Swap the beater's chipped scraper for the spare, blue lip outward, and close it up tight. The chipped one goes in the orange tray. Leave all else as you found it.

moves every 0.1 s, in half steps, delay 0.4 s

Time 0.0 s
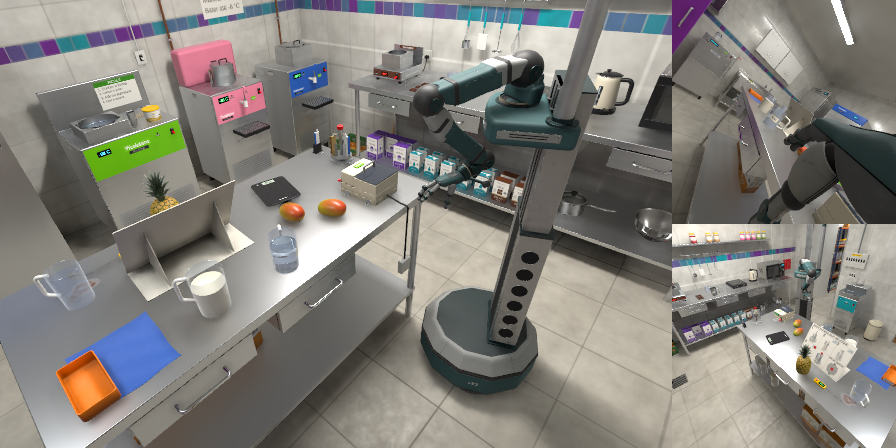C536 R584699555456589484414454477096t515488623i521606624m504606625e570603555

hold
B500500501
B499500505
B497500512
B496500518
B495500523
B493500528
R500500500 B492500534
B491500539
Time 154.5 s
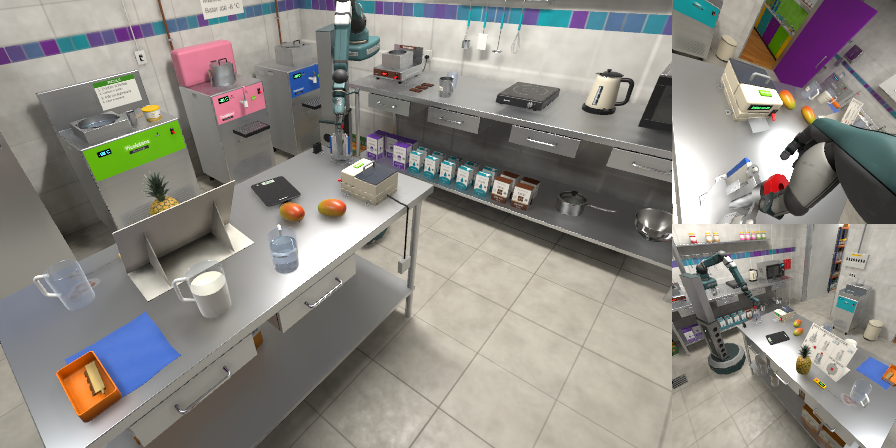C536 R497682705500600500481501402037t515508624i515576626m507543574e508555780

R477500537500504500500t497494501
R472502511500506500500
R473502507502506500500t498496500
R476500517502506500500i500494499
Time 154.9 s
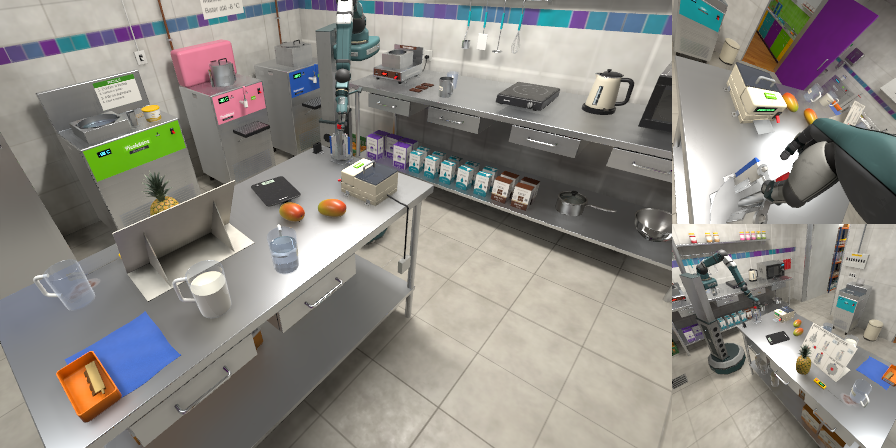C536 R501682710500600500482500402021t518524624i515576626m507543574e509552781

R483500526i500493499
R489500525
R480500497500504500500i501490499
R472500466i501490499
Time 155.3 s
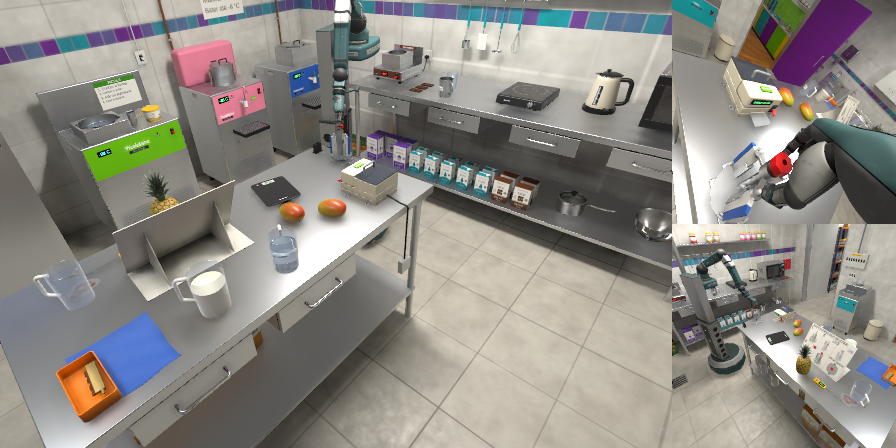C536 R496682714500600499479499402029t516518625i515581626m507543574e507551782

R487500444500500500500i501496500
R510502441500496500500i500502501
R525500465500494500500i500504501
R527500491500494500500
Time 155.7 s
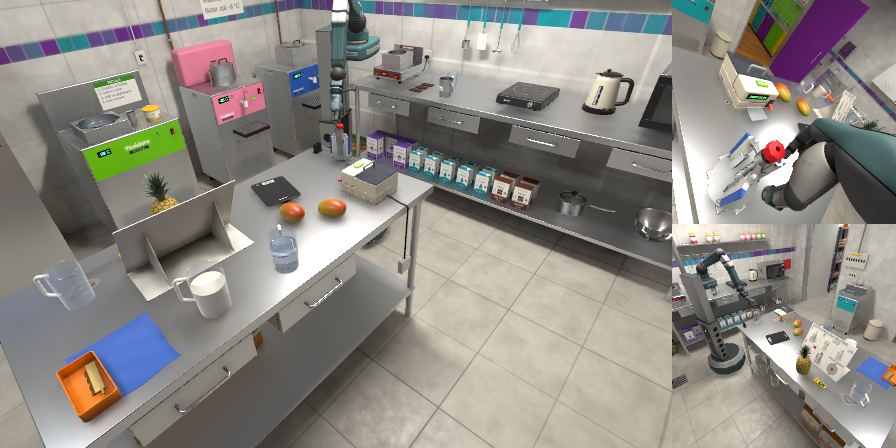C536 R491682716500600500476500403026t515518624i515575625m507543574e504551783

R527500493t506503500
R524500485498496500500t508505500
R517500474t509508500
R509498473500498500500t508512500
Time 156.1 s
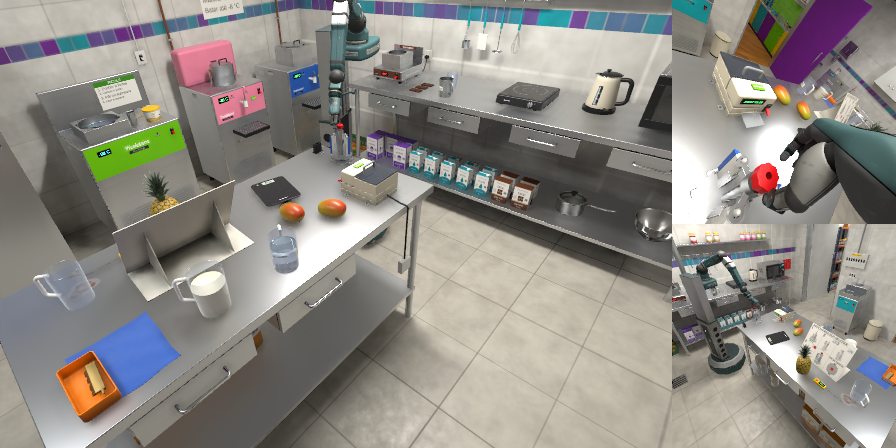C536 R492682707500600500478500402030t510514624i515575626m507543574e505554781

R518498498500496500500t504516500
R529500526498494500500t500517499
R523500529t498512499
R510498515t497499500
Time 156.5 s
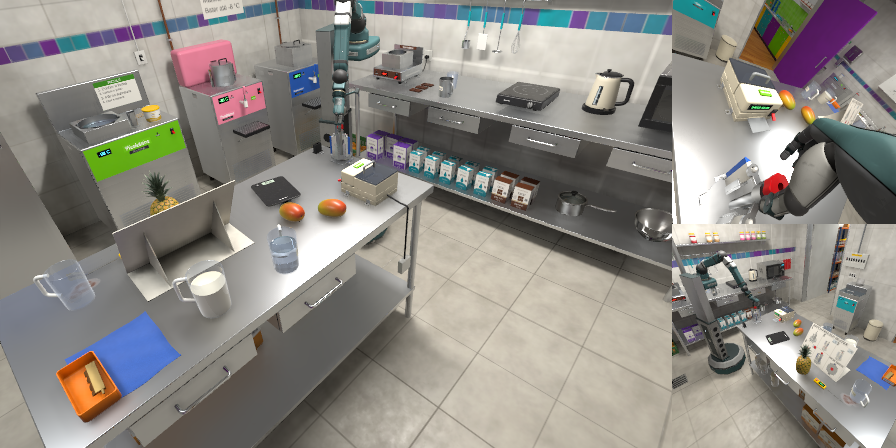C536 R497682705500600500481500402038t515507624i515576626m507543574e508555780

R504500502t497495501
Rt497493501
Rt498496500
hold
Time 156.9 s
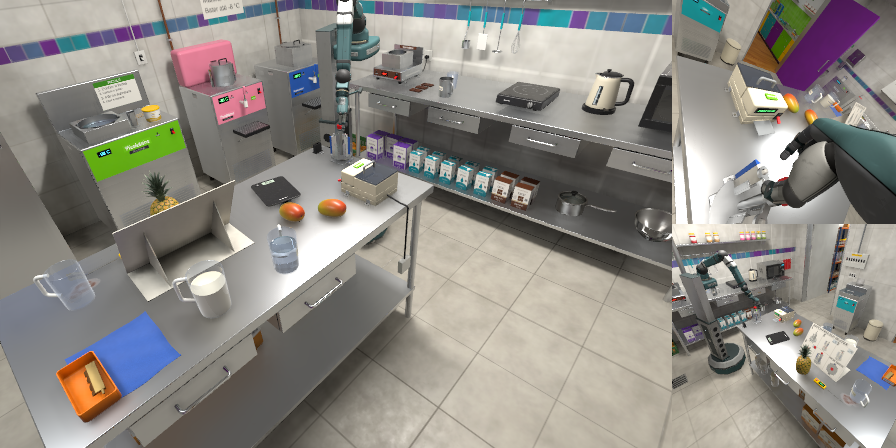C536 R502682708500600500484499401021t518524624i515576626m507543574e510553781

R496500516500502500500
R485502540500504500500
R474500543500506500500
R471498521500506500500
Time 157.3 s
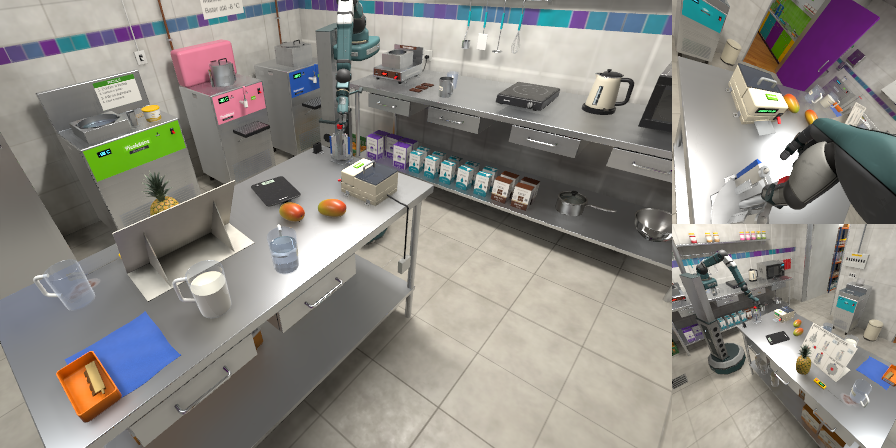C536 R502682708500600500484500401027t516518625i515576626m507543574e510553781

R473500507502506500500
R472502511i499495499
R477500521500504500500i499494499
R488500529500504500500i499493499
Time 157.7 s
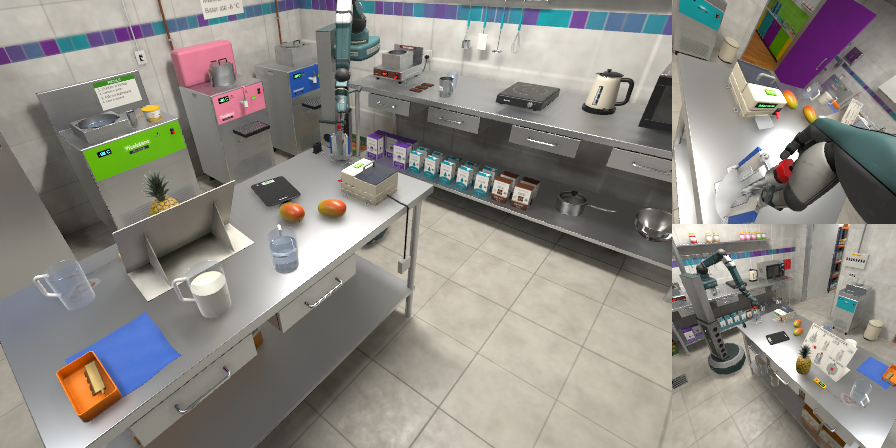C536 R499682714500600499481499402030t515517624i516580626m507543574e508551782

R486500512500504500500i500491499
R474500483500504500500i501489499
R478500455i501492499
R498502439500498500500i501500500
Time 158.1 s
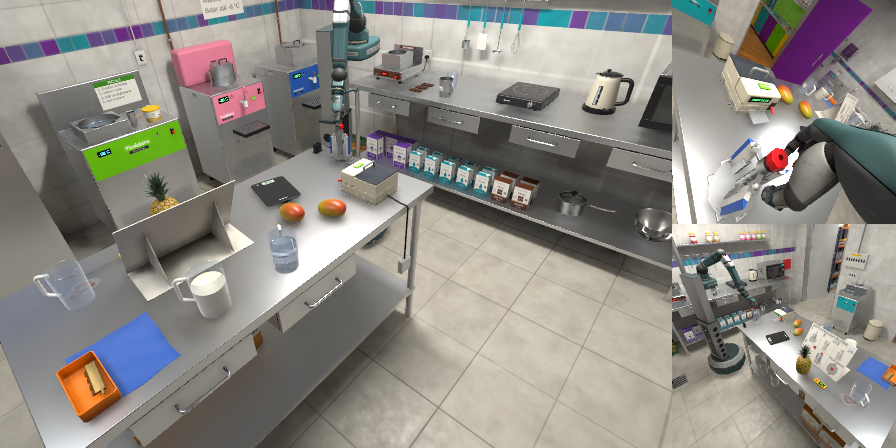C536 R494682716500600500478500402030t515517624i515582626m507543574e506550783

R518502450500494500500i500503501
R527500479500494500500i500504501
R527498493500494500500
R528498489t507505500
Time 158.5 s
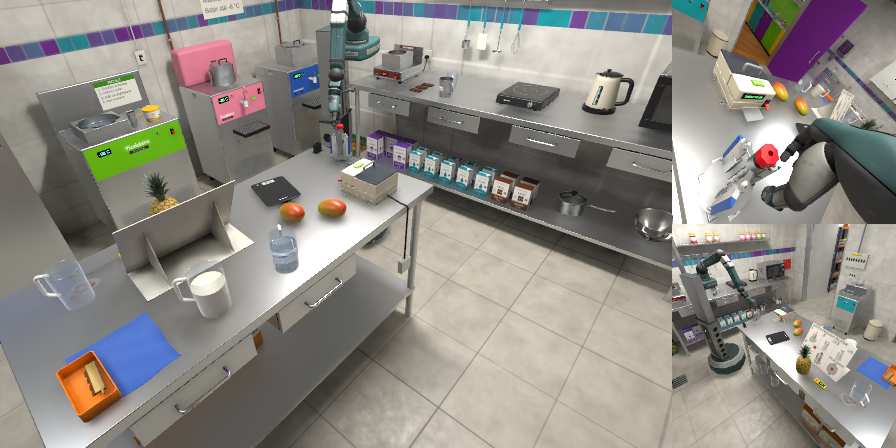C536 R490682711500600500476500403025t515517624i515572624m507543574e504554781

R521498478498496500500t508507500
R510498471t508510500
R512498485498498500500t506514500
R526500515498496500500t501517499
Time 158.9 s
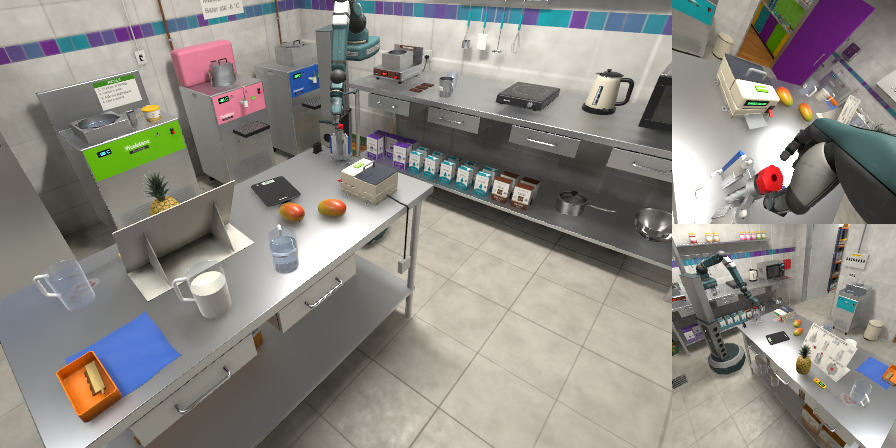C536 R494683707500600501480500402032t509512624i515575625m507543574e506555781

R523500543t499515499
R500500561500502500500t497504499
R482500550500506500500t497497500
R473500521500506500500t497494500
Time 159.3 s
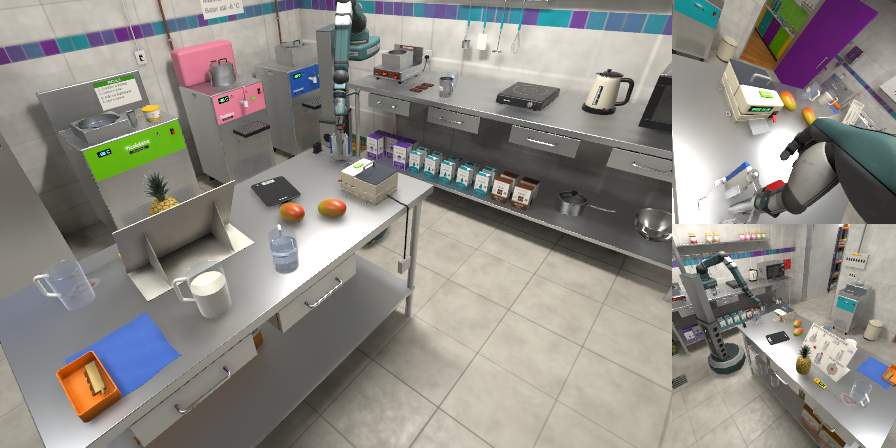C536 R499682705500600500482500402031t519514625i515576625m507543574e509555780

R473502507502506500500
R474502511i499495500
R479500522502504500500i499494500
R486500529500504500500i500493499
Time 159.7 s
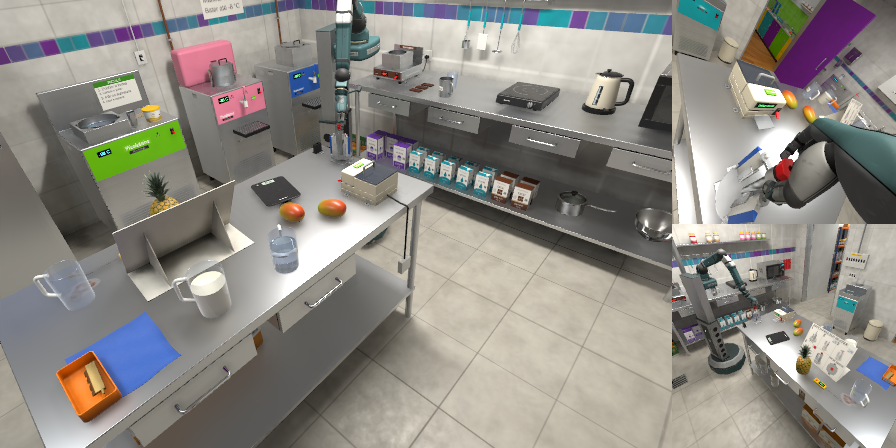C536 R499682714500600499481499402024t517522624i516579626m507543574e508551782

R486502512500504500500i501491499
R474502483502504500500i502489499
R478500455
R500500439500498500500i500499500
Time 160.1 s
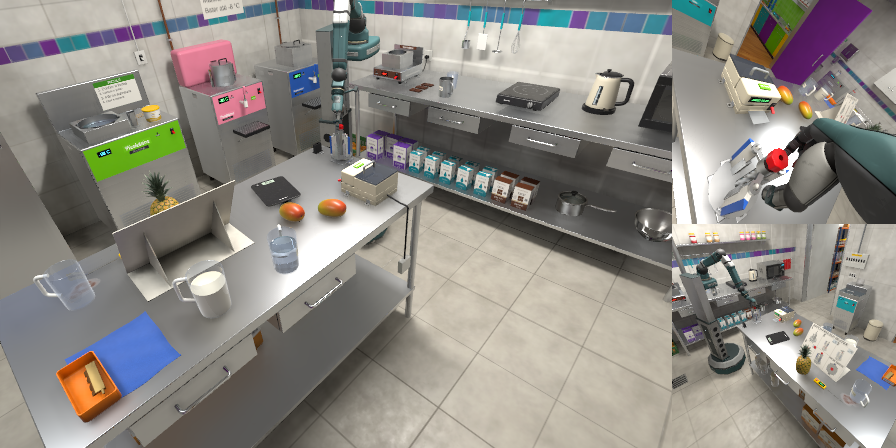C536 R494682716500600500478500402030t515518624i514582626m507543574e506550783

R518500450500494500500i500503500
R527500479500494500500i500504501
R527498493498496500500
R526500489498496500500t506505501
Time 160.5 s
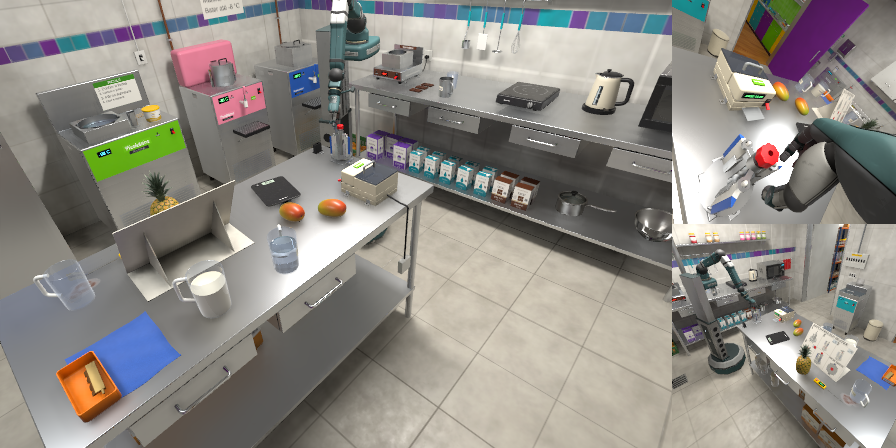C536 R490682713500600500476500403025t515518624i516572625m507543574e504552782

R519500478498496500500t508507501
R512500471t508510501
R514500486498498500500t506515500
R526500515500496500500t502518499
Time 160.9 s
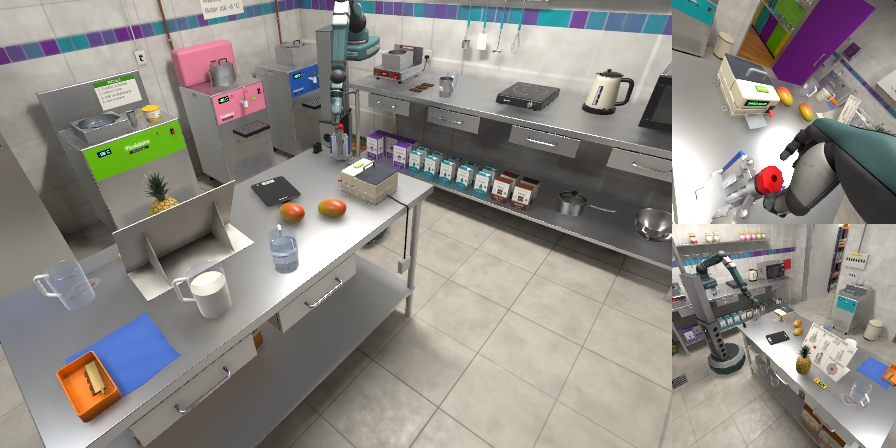C536 R494683707500600500479500402033t510512624i516576626m507543574e506555781

R523500543t499515499
R500500563500502500500t498504499
R482500550498506500500t497496500
R473500521500506500500t497494500
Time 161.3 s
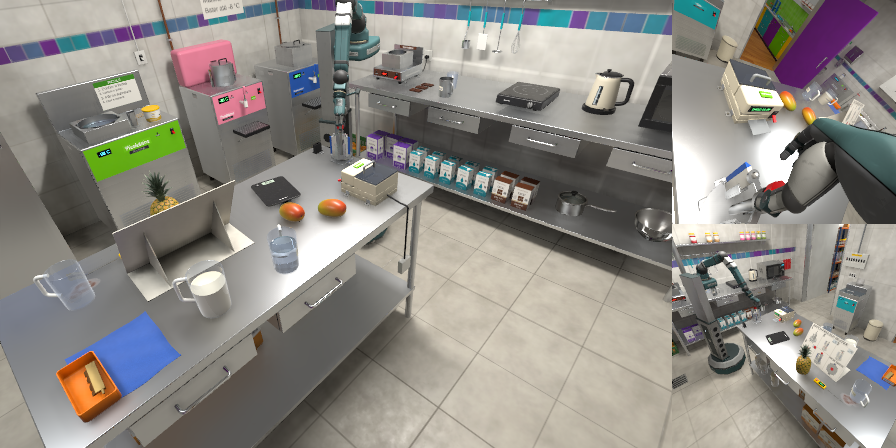C536 R499683704500600500482500402030t519515625i516576626m507543574e509555780

R473502507502504500500t498495500i499498499
R472502513502504500500i498495499
R477500521500504500500i498494499
R486500529500504500500i499492499
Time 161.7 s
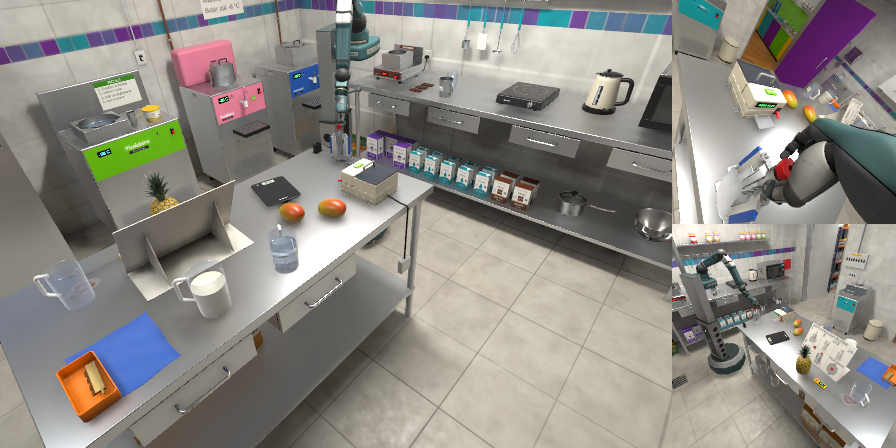C536 R499682714500600499481499402023t517523624i516578626m507543574e508551782

R486502512500504500500i500491499
R474502481502504500500i502490499
R478500453i502493499
R500500439500498500500i501500500
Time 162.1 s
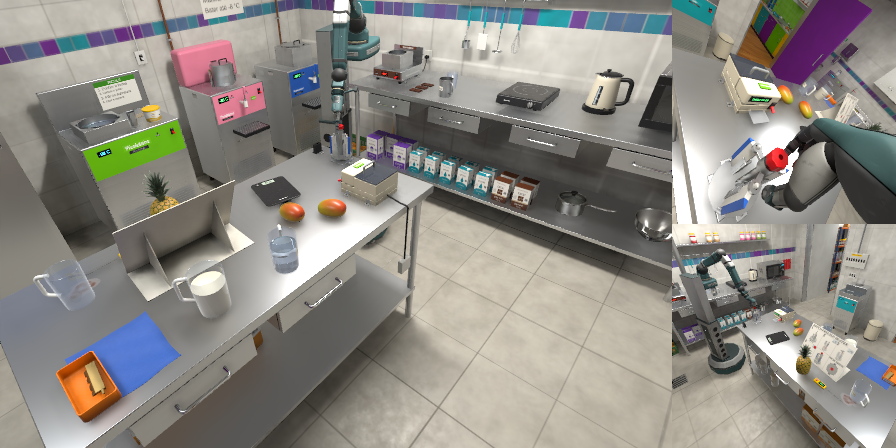C536 R494682717500600499478499403030t516518624i514582625m507543574e505550783

R518500450500494500500i500503501
R527500479500494500500i500504501
R527498493498496500500
R526498489498496500500t506505500
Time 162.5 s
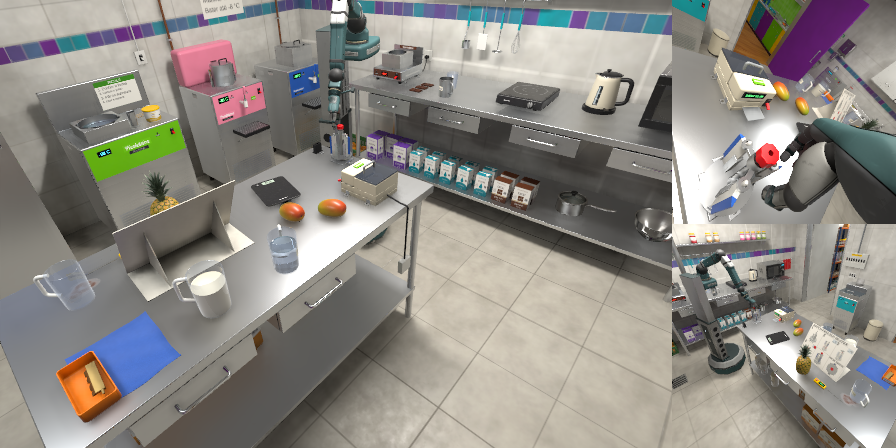C536 R490683713500600500476500403025t515518624i515572624m507543574e504553782

R521500478498496500500t508507500
R512500471t508510500
R512498485498498500500t506514500
R524500515498496500500t502517500
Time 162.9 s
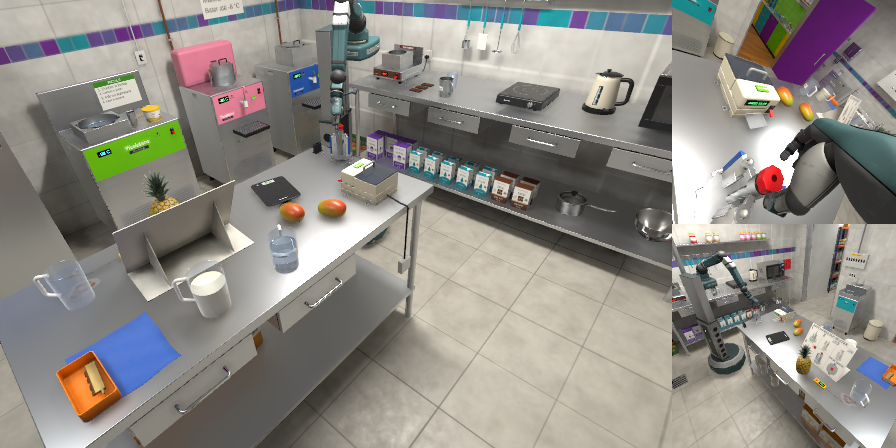C536 R494683707500600501479501402033t510512624i515576625m507543574e506555780

R528500530500496500500t499516499
Rt498505500
R505498507t497497500
Rt497494500
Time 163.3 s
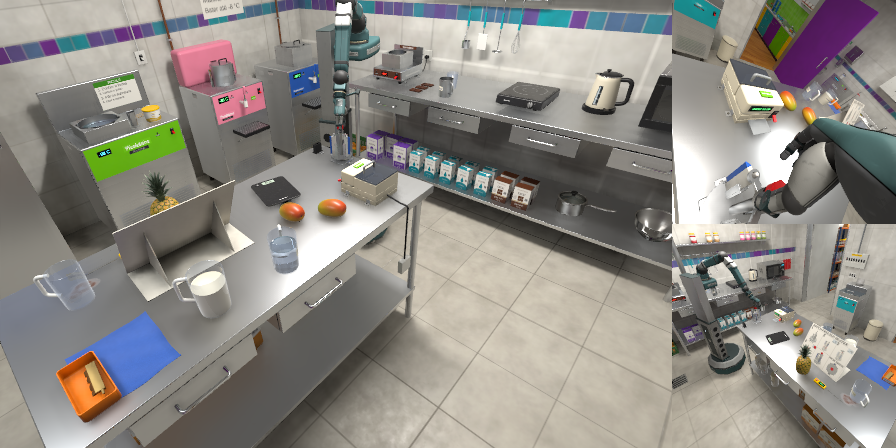C536 R498683704500600500482500402034t519510624i515576625m507543574e508556780

Rt498495500
R496500514
R487500541500504500500
R476500543500506500500t499499500
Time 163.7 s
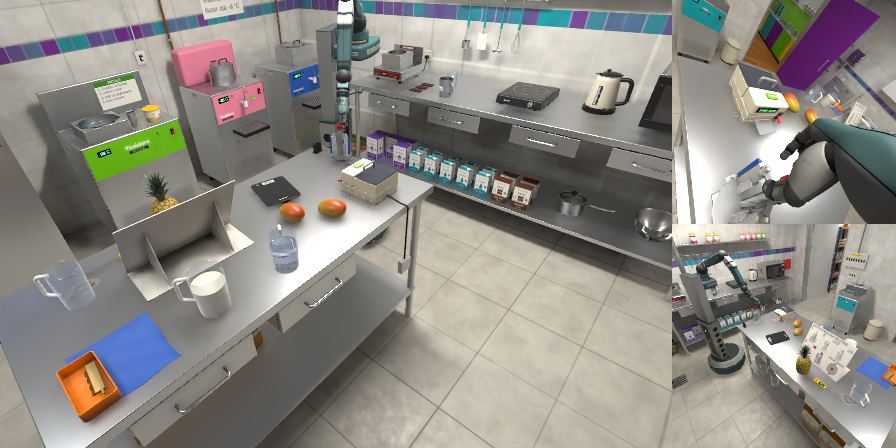C536 R502683708500600500483500401022t518523624i515576625m507543574e510554780

R471500521500506500500
R473502507500506500500
R472502513i499495500
R477500521500504500500i499494499
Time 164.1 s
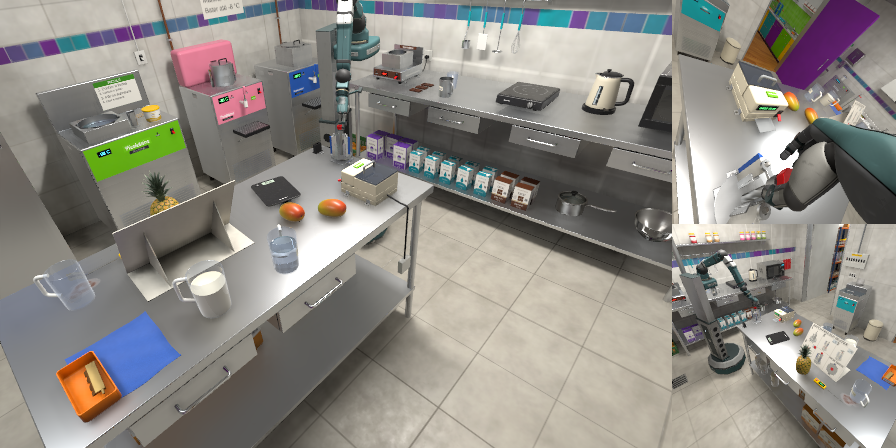C536 R501683712500600500482500402027t516518624i515576625m507543574e509552781

R486500529i499492499
R486500512502504500500i499490499
R474502483502504500500
R478502453i501492500
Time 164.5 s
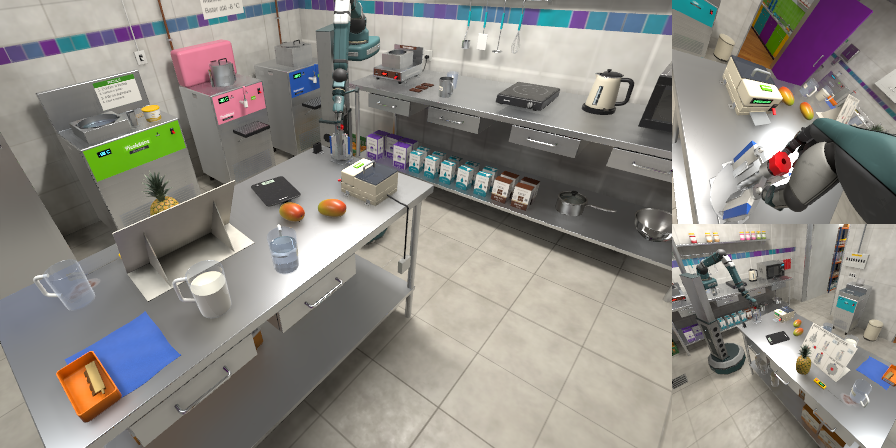C536 R496683715500600499479499402030t515518624i516581626m507543574e506551782

R498500439500498500500i501500500
R518500450500494500500i501503500
R527500479500494500500
R529498494498496500500t503502500
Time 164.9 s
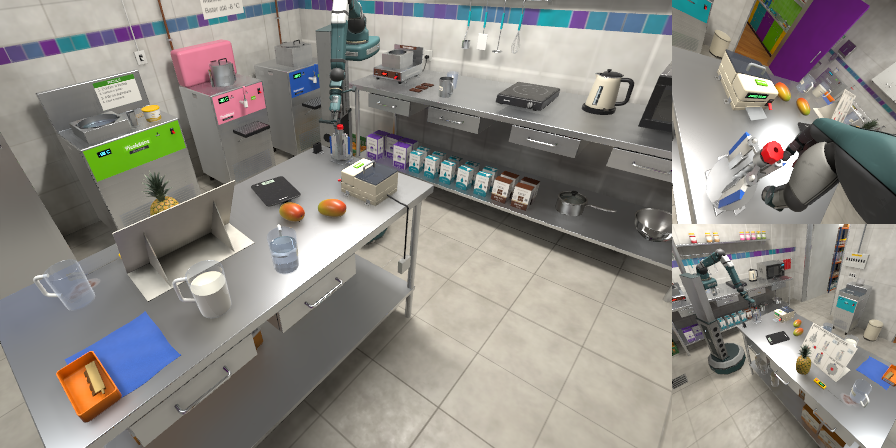C536 R491683716500600500476500403027t515517624i514574625m507543574e504551783

R528498489498496500500t507505501
R521500478498496500500t508507501
R510500471t508510500
R512500485498498500500t507515499
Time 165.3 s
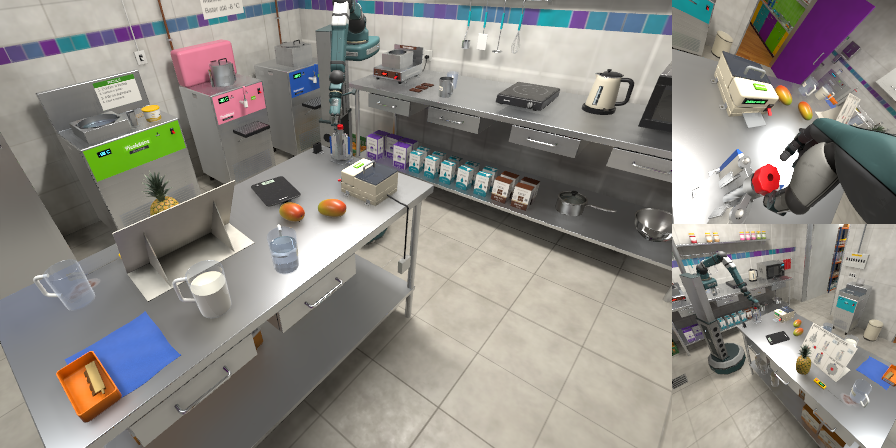C536 R494683707500600501479501402032t509513624i515575625m507543574e506555780

R524500515498496500500t502518499
R522500545t500516499
R502500563500502500500t497504500
R484498550500504500500t497496500
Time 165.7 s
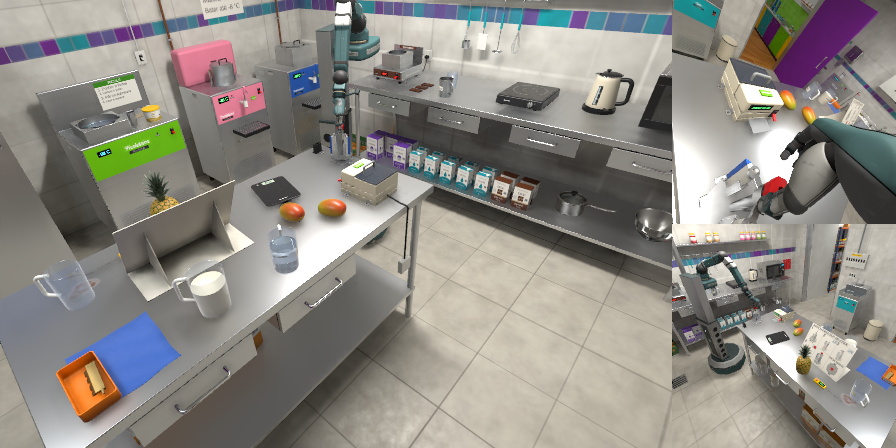C536 R497683705500600500481500402039t517506625i515576625m507543574e508556780

R473500521500506500500t497494500
R471502504502506500500t498495500i499498500
R472502511502506500500i499495500
R477500521i499494500
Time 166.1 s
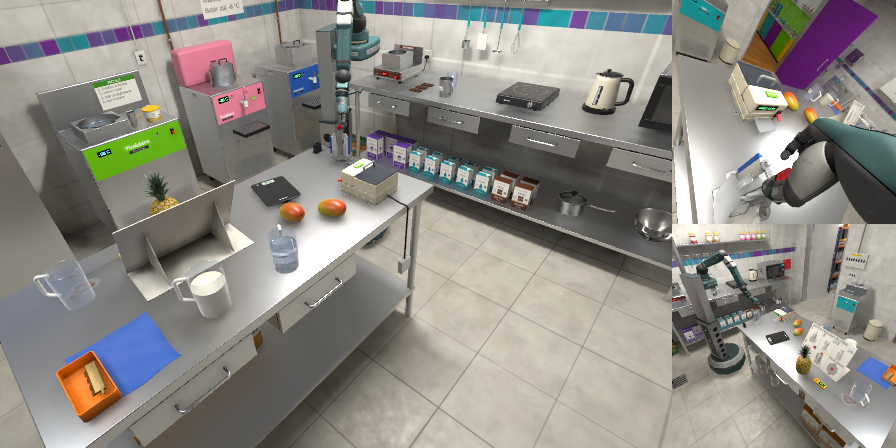C536 R500683714500600499482499402021t518524624i515576625m507543574e508551782

R488500529500504500500i499493500
R486502512i500491500
R474502483502504500500i501489500
R478500455i501491499
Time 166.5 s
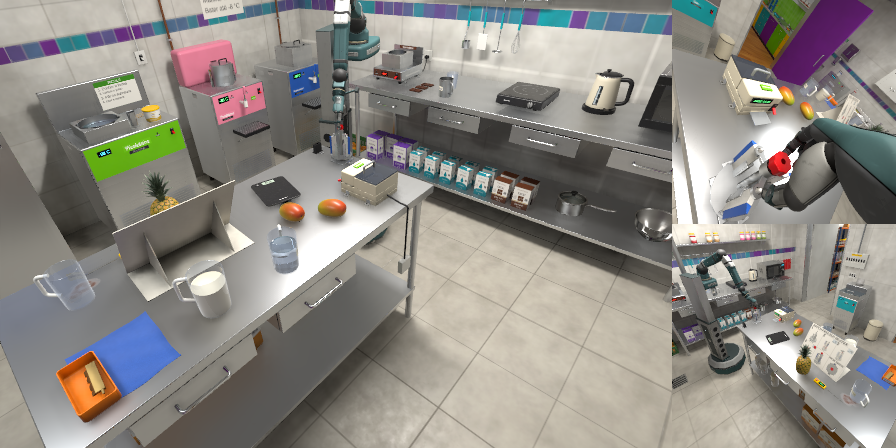C536 R495683715500600500479500402029t516518624i515581625m507543574e506551782

R498500439500498500500i501499500
R518500450500494500500i500503500
R527500479500494500500
R527498493498494500500i500503500
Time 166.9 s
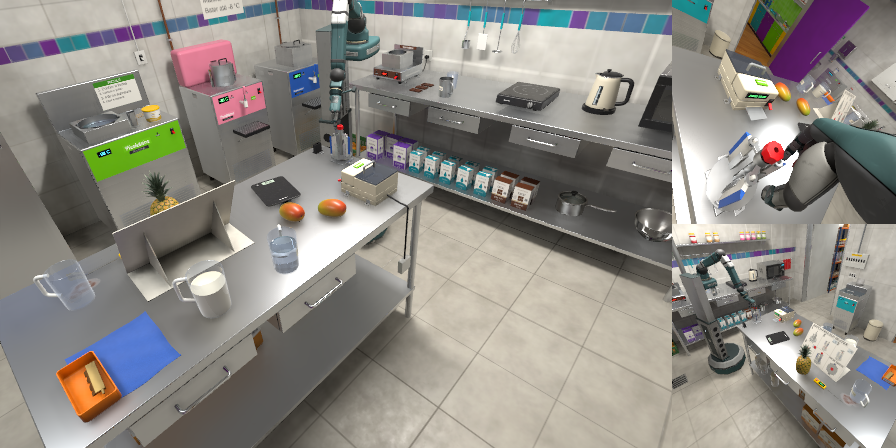C536 R491683716500600500476500403027t516518624i515575626m507543574e504551783

R528498489498496500500t507505500
R521500478498496500500t509506501
R514500471t512509501
R516498486498498500500t514515501
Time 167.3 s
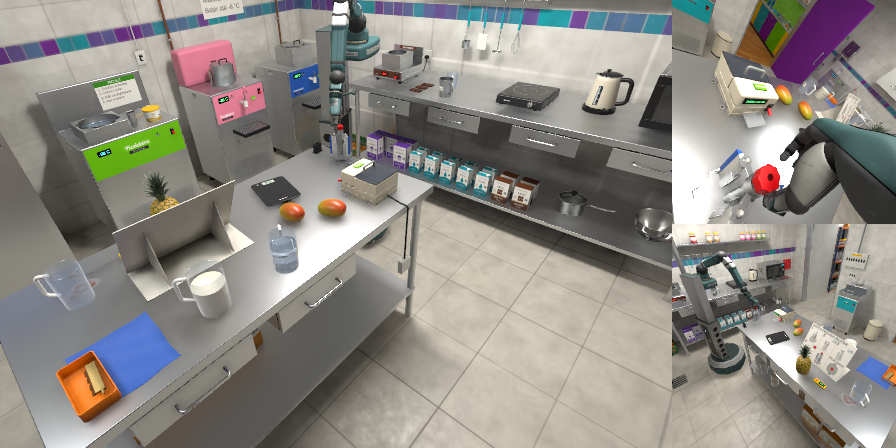C536 R493683707500600501479501402031t509514624i515575625m507543574e506555780

R529498514498498500500t517521500
R525500538t515523499
R501502559500504500500t503509499
R477498552500506500500t496497500
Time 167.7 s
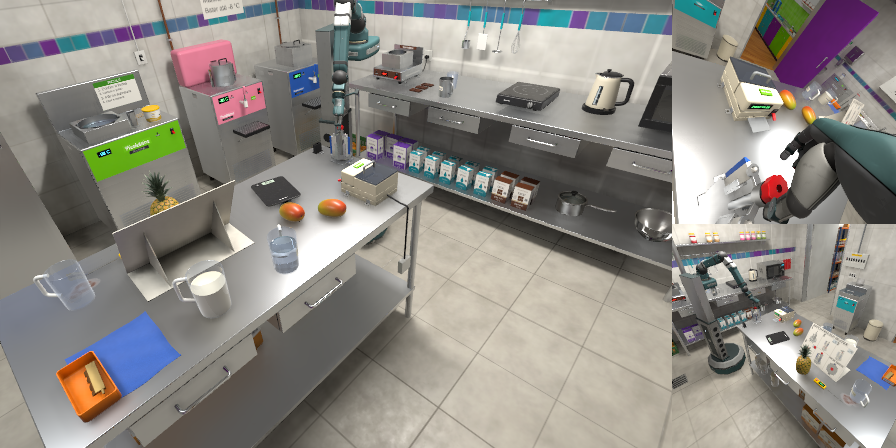C536 R497683705500600500482500402041t505504624i515576625m507543574e508556780

R471498523500506500500t494493501
R473500505502506500500t494494501
R468502510502506500500
R473500523500506500500i498495500
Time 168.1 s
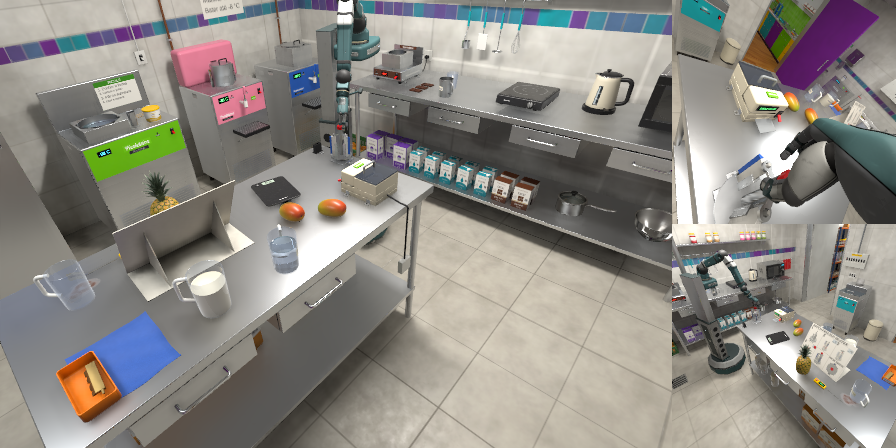C536 R501683712500600500482500402020t522525624i515576625m507543574e509552781

R484500530i499493500
R488500513i499491499
R476502481502504500500i500490499
R478502455i501491499
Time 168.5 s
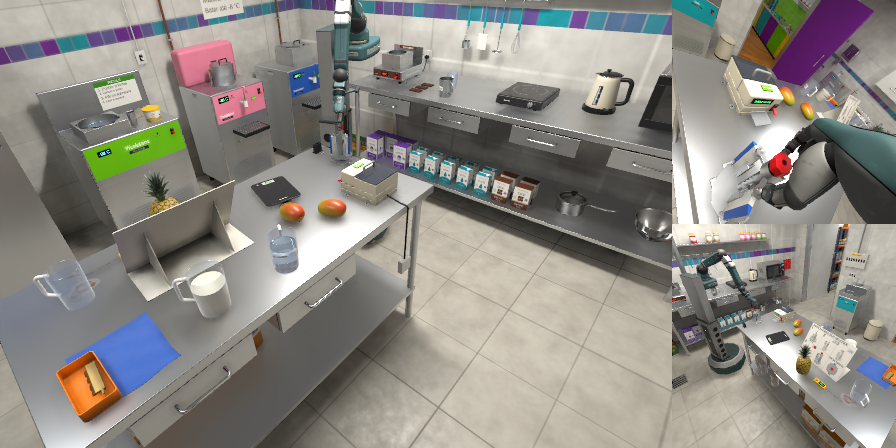C536 R496683714500600500479500402030t515518625i516581626m507543574e506551782

R498500439500498500500i501499500
R518498450500494500500i501503500
R527500479500494500500
R527498493498496500500t503502499
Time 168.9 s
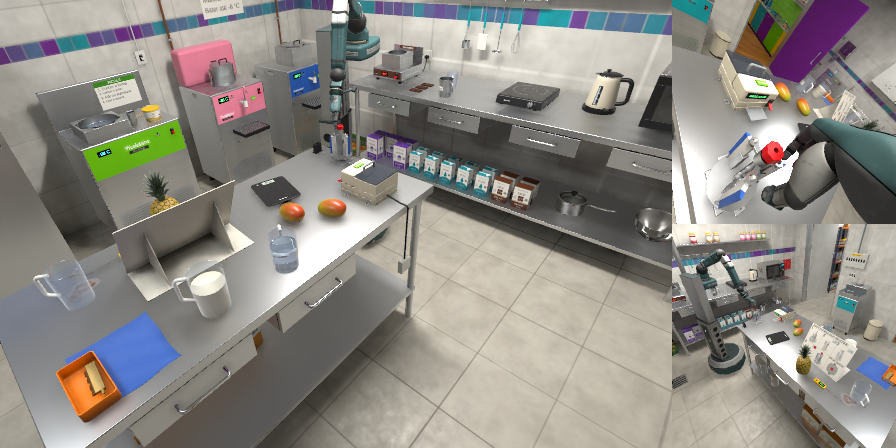C536 R491683715500600500475500403026t515518625i514574625m507543574e504553782

R527498491498496500500t508504500
R523500481498496500500t512505500
R516500472t516508500
R520498486500498500500t521512501
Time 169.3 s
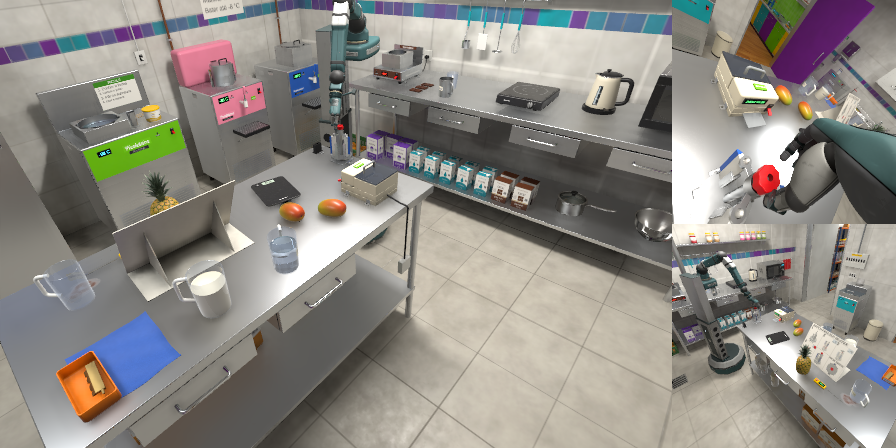C536 R494683707500600501479500402030t507514624i515575625m507543574e506555780

R532498514500496500500t525518501
R533496522498498500500t525522500
R514500520t506510499
Rt494498500
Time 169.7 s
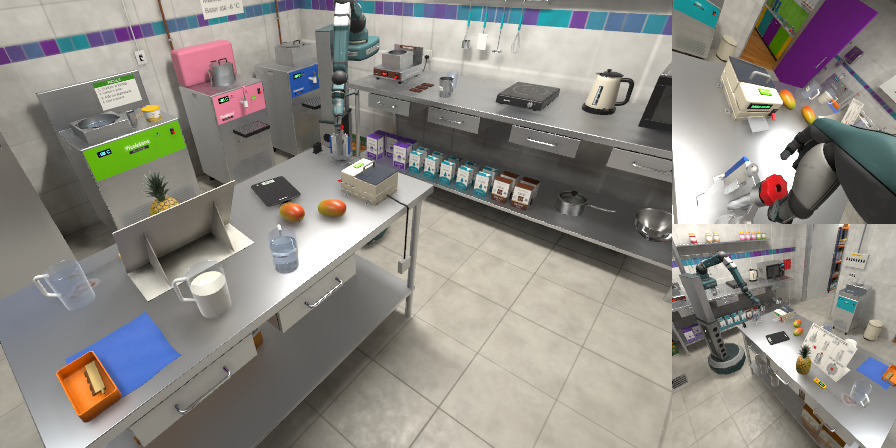C536 R496683705500600500482500402040t500505622i515576625m507543574e508556779

Rt491494501
R498502500t492494501
R494502513500502500500
R485500540500504500500
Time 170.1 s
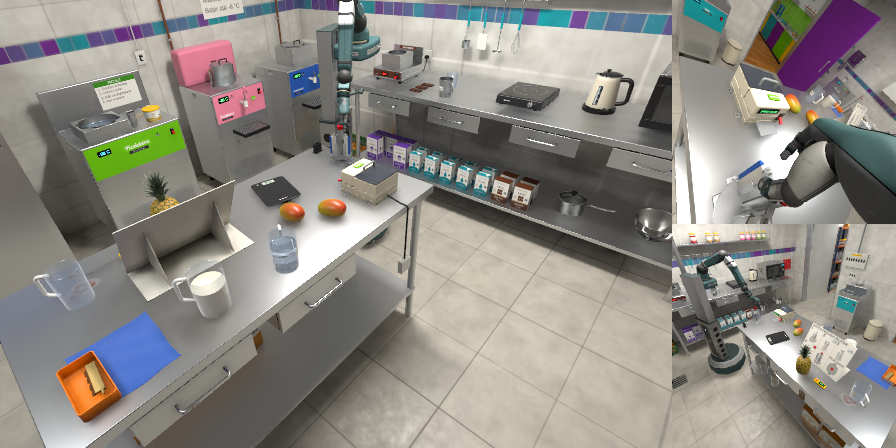C536 R503683708500600500484500401021t525524623i515576625m507543574e510554780

R476498543500506500500
R473498521500506500500
R473502507502506500500i499498500
R470502512502506500500i498496500
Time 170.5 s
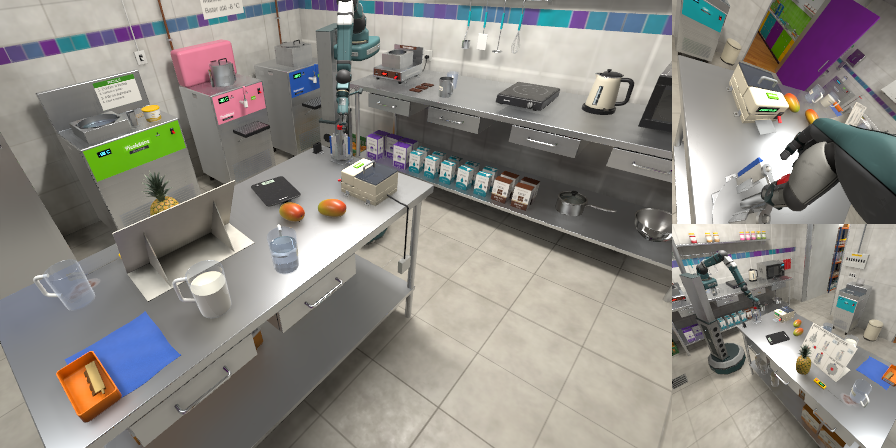C536 R502683709500600500483500401027t516518624i515576625m507543574e510553780

R473500523i498494500
R484500528500504500500i499492500
R488500515i500490500
R481502488500504500500i501490500
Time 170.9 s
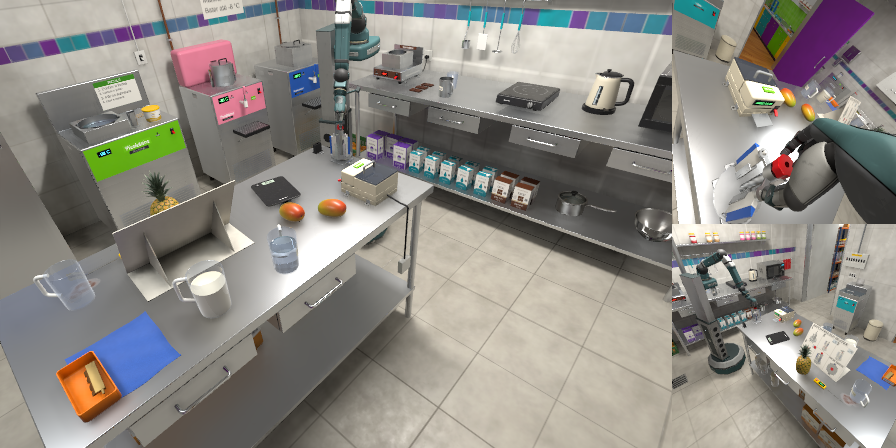C536 R497683714500600500479500402030t515517624i516581625m507543574e506551782

R490502468500500500500i501491499
R517500462500494500500i501498499
R530498470501488504500i501503500
R522500485503480510500i500504500
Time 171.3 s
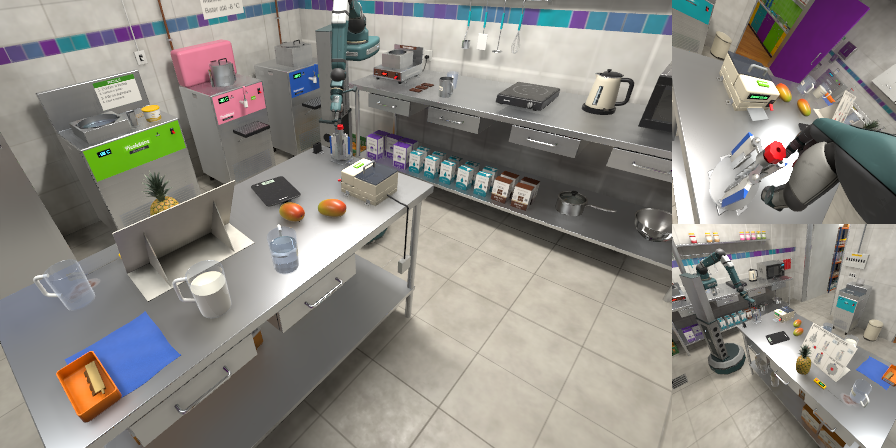C536 R493683718500600499477499403030t515517624i514580626m507543574e505550783

R508500497502476516500
R502500500502474518500i500502500
R504500501500474518500
R506500501499474520500
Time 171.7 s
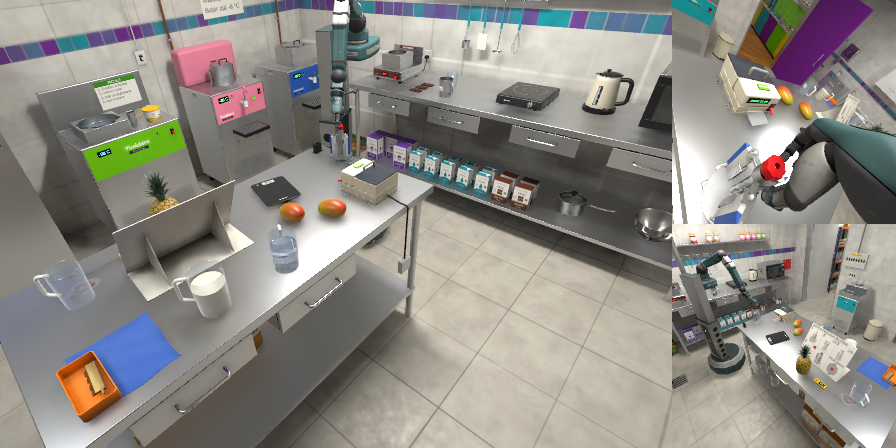C536 R495683711498600500482500402027t515517624i515574625m507543574e507553781

R506500501500480516500
hold
R500500500500498502500
hold
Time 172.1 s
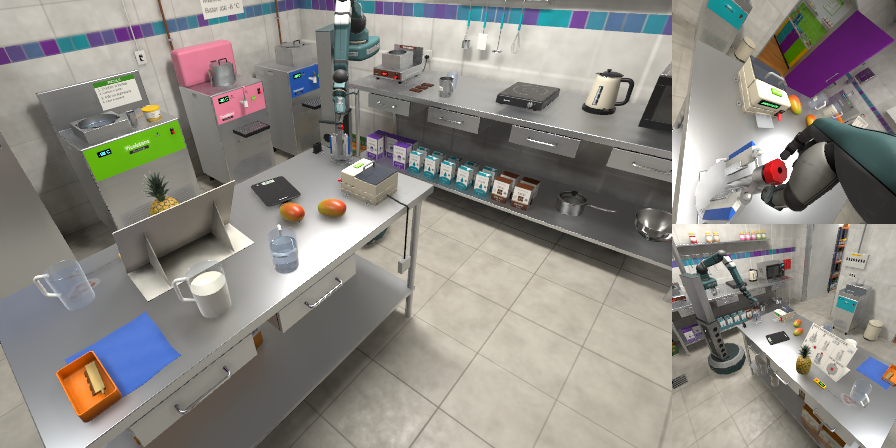C536 R495683711486599500499500400028t515517624i515576625m507543574e508553781

hold
Rt500512500i500489500
hold
Rt500511500i500489500
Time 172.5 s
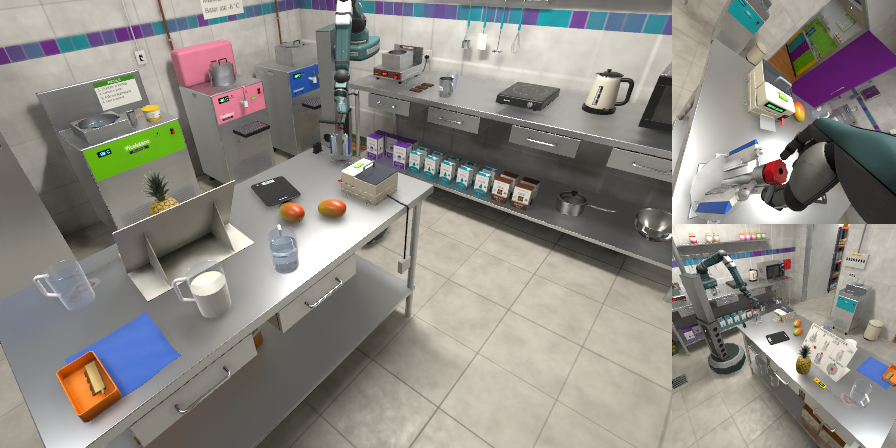C536 R496683710479598498509500400028t515517624i515576625m507543574e508553781

Rt501507498i501495498m500500499
Rt502520493i503483494m500500497
Rt504533486i505471487
R500500498t504536485i505469486m500500497
Rt504537485i505468486m500500497
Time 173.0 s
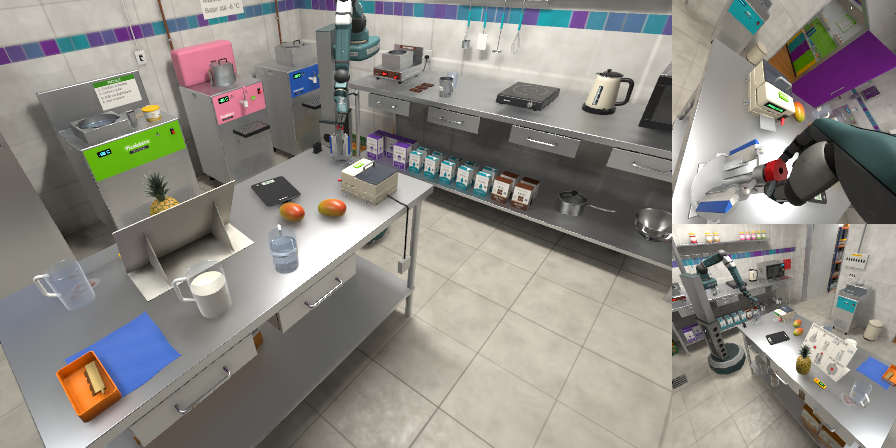C536 R496683711479598498509500400016t515524625i515567626m507543574e508553781

Ri506468486m500500497
Rm500500497
Rm500500497
R502500498501506496500
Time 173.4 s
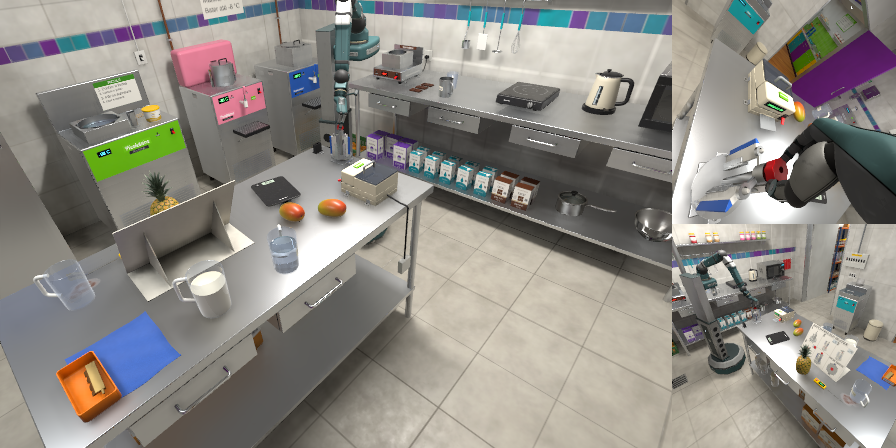C536 R496683711479598498509500400013t515526624i515566624m507544571e508553781

R500498498500518486500m500500497
R498498498501526480500
R496498498501528480500i505469486m500500497
R496498498499528480500t508535486i505470487m500501498
